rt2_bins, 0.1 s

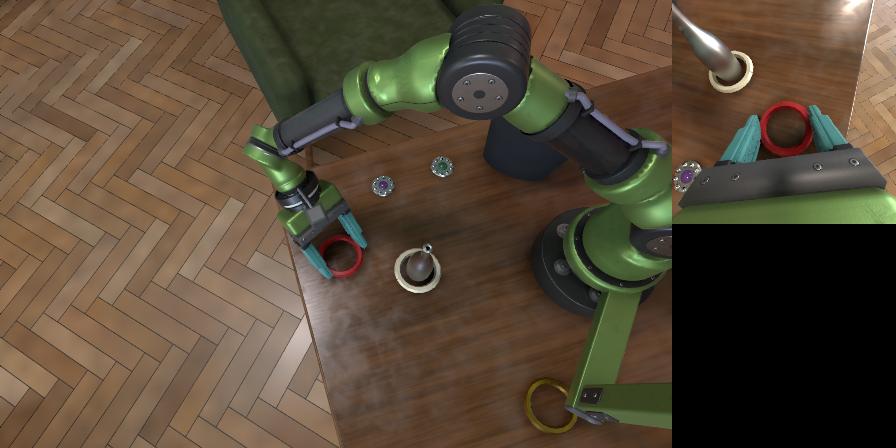R 358 172 18, -61 22 -76, 34 94 0, 66. Camera 230 342 675, 23 -30 -93, -88 -48 -6

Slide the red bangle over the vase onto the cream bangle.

0 128 128 133 128 128 128 120
